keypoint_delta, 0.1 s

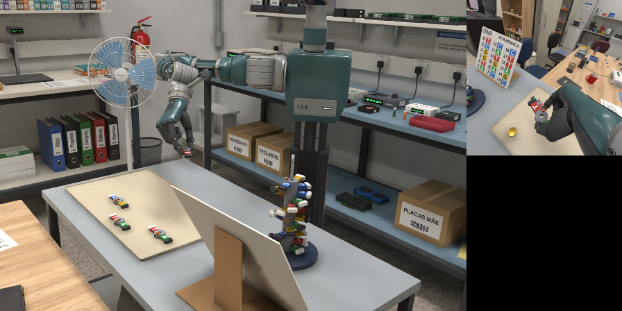R -125 404 1206, 33 91 -25, -58 -1 -81, 14, tips 15 26 124, 15 65 126, 6 45 64, -10 42 57, -21 42 52. Base. Camera 1457, 1 33 94, 100 -2 0

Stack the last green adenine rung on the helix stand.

R549473457490498479502498503t501511497i502488496m500500499r500501499l500500499 B500500500
